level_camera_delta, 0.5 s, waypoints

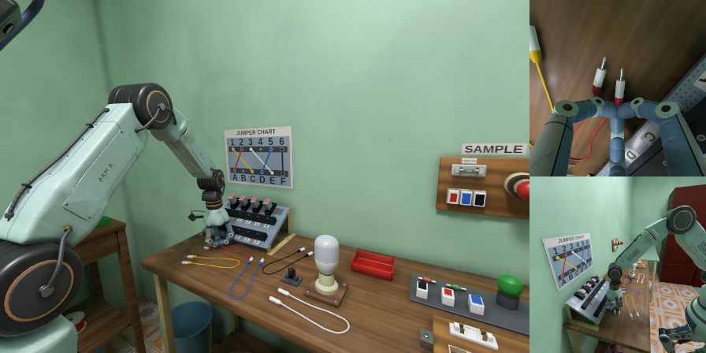R -188 409 830, 3 100 4, 55 -5 83, 0, tips 0 -8 134, 5 4 133, -6 3 134. Base. Camera 418, -1 19 98, 100 5 0

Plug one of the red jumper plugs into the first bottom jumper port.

R491453510503523464501t500511492i486491487m515492487 B500500500
